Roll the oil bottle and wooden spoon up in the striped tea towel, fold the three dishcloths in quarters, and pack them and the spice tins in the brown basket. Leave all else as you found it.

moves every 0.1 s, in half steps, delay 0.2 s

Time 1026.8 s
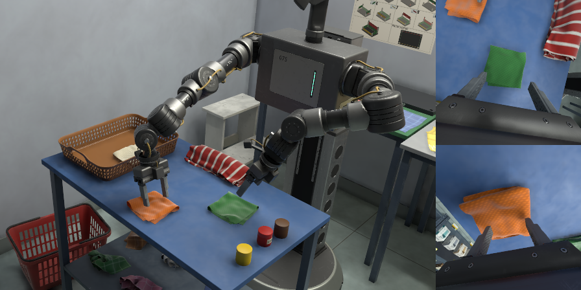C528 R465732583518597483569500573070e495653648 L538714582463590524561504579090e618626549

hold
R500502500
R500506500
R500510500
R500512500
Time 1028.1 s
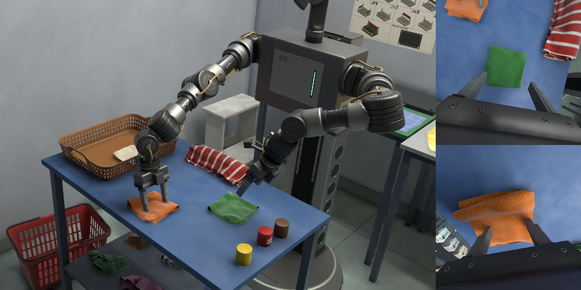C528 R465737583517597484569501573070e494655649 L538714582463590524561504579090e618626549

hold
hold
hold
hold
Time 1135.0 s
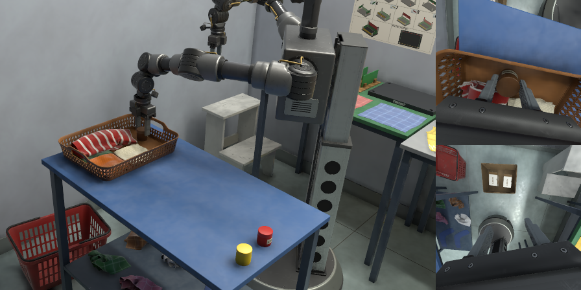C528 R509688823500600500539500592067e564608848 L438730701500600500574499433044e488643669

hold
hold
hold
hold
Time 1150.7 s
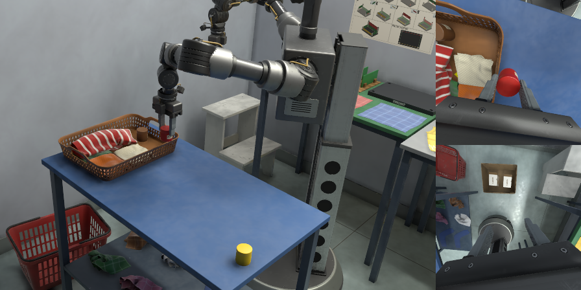C528 R509688823500600500539500592067e564608848 L465705658501600500574499433044e490615606

L456508590
L456506590
L463520578
L472546560
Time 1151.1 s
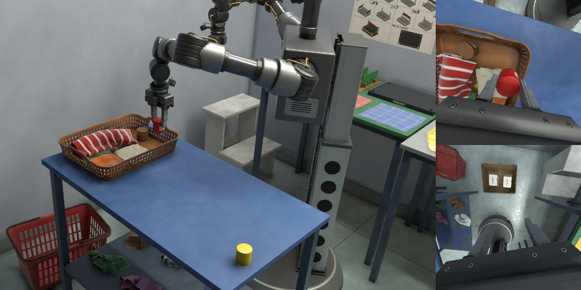C528 R509688823500600500539500592067e564608848 L456707677501600500574499433044e485617627

L482550538
L491526513
hold
hold
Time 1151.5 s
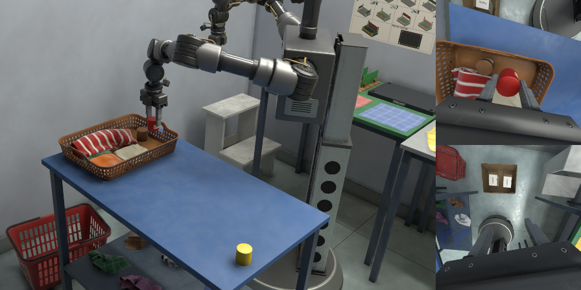C528 R509688823500600500539500592067e564608848 L450714691501600500574499433044e484624644

hold
hold
L499510497
L500522496498500499500
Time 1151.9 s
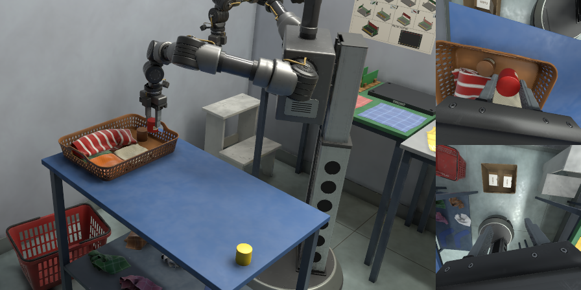C528 R509688823500600500539500592067e564608848 L450715691500600500574500433044e484625644

L503526495
L502526496
L501528498
L501532498
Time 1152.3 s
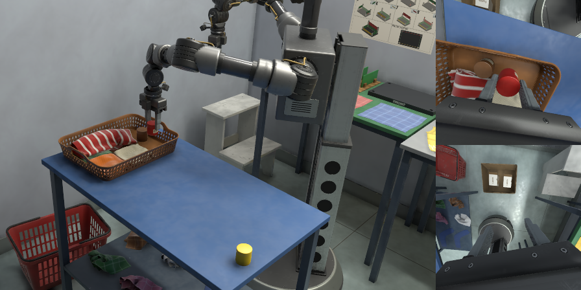C528 R509688823500600500539500592067e564608848 L450718690501600500574499433044e484627645

L501534498
L500532500
L500518500
L500506500
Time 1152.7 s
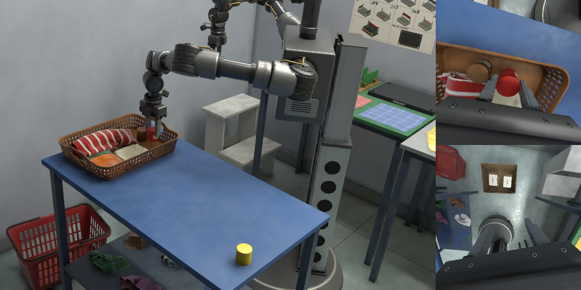C528 R509688823500600500539500592067e564608848 L450725690501600499574499433044e483632645

hold
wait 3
L500502500
L502506501
L502508501
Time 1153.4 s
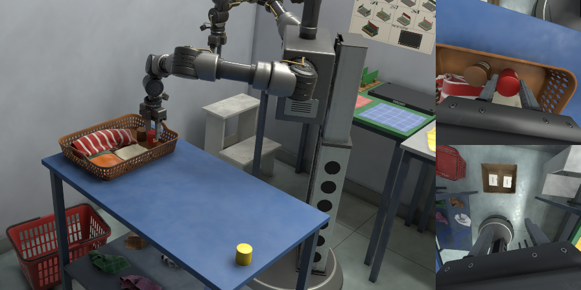C528 R509688823500600500539500592067e564608848 L450728690501600500574499433044e483634645

L500508500
L500508500501500503500
L503508499
L503508499
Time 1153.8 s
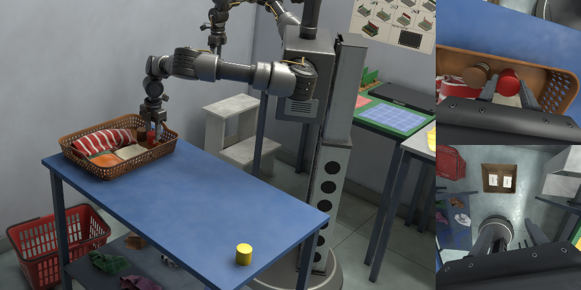C528 R509688823500600500539500592067e564608848 L450729690501600499574499433044e483635646

L500508500
hold
L500500500
hold
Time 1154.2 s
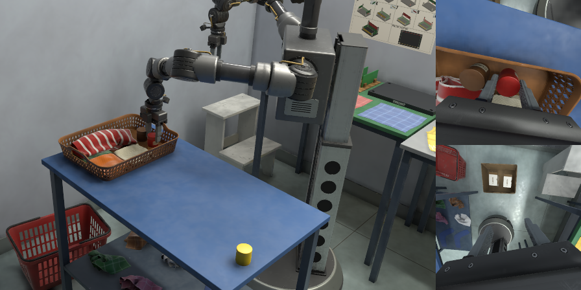C528 R509688823500600500539500592067e564608848 L450731690500600500574500433044e483636645

hold
hold
hold
hold
L500500500500500500510
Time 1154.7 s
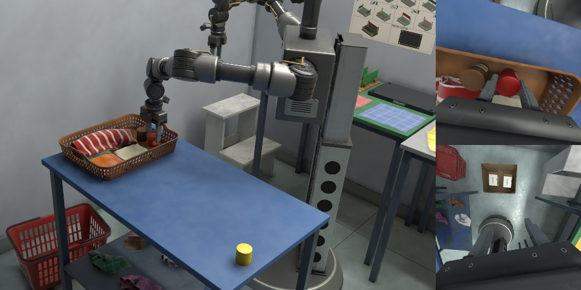C528 R509688823500600500539500592067e564608848 L450731690499600500574500433044e483636645

L500500500500500500507
hold
hold
hold
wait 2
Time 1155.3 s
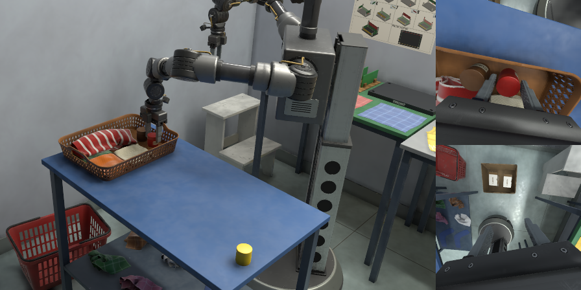C528 R509688823500600500539500592067e564608848 L450731690500600500574500433051e483636645

hold
L498488499
L499476497
L501470498501500498500
L501472498
L498472499
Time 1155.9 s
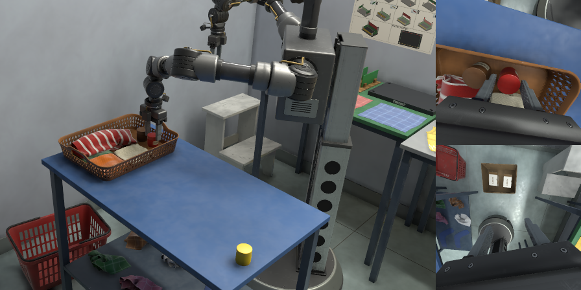C528 R509688823500600500539500592067e564608848 L450729690499600500574500433051e483634644

L500470500
L502466496
L502462492
L503460490
